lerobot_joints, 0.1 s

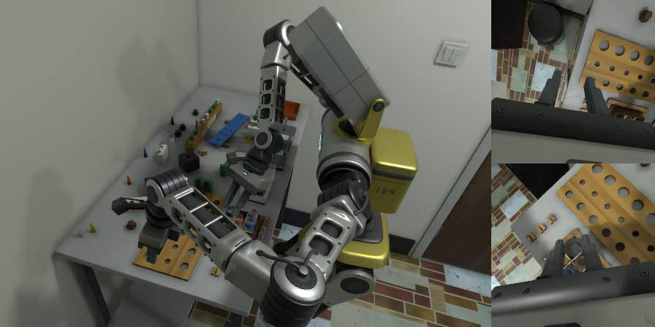R joints 134 -8 -117 117 -107 30 87, 315 156 132, 33 49 -81, 82 -57 0, 28. L joints 130 71 -121 107 -83 83 33, 437 360 171, 21 0 -98, 0 -100 0, 37. Torso joints 386. Base. Camera 179 792 833, 13 -76 -64, -97 -22 6
{"right_j1.pos": 134.4, "right_j2.pos": -7.7, "right_j3.pos": -116.9, "right_j4.pos": 117.2, "right_j5.pos": -107.2, "right_j6.pos": 30.4, "right_j7.pos": 86.7, "right_grip.pos": 25, "left_j1.pos": 129.8, "left_j2.pos": 71.2, "left_j3.pos": -121.0, "left_j4.pos": 107.0, "left_j5.pos": -83.0, "left_j6.pos": 83.4, "left_j7.pos": 32.7, "left_grip.pos": 34, "t1.pos": 385.8, "forward.pos": 0.0, "left.pos": 0.0, "turn_left.pos": 0.0}

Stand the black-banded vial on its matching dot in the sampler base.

{"right_j1.pos": 131.3, "right_j2.pos": -10.2, "right_j3.pos": -116.3, "right_j4.pos": 117.6, "right_j5.pos": -113.4, "right_j6.pos": 33.2, "right_j7.pos": 92.5, "right_grip.pos": 22, "left_j1.pos": 129.8, "left_j2.pos": 71.3, "left_j3.pos": -121.0, "left_j4.pos": 107.0, "left_j5.pos": -83.0, "left_j6.pos": 83.4, "left_j7.pos": 32.7, "left_grip.pos": 34, "t1.pos": 385.7, "forward.pos": 0.0, "left.pos": 0.0, "turn_left.pos": 0.0}
